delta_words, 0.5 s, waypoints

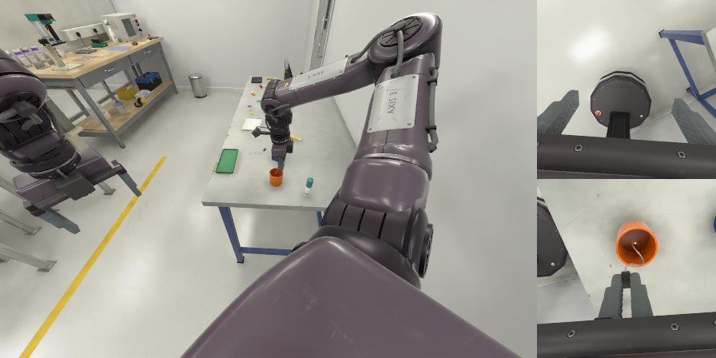R 52 487 528, 8 100 -1, 20 0 98, 9. L -347 322 218, 0 100 0, 65 0 76, 110. Camera 606, 0 73 68, 100 0 0

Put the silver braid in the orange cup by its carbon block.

R left 16 down 60 away 16 tipnear 1 tipright 5 close 8 L right 0 tipaway 0
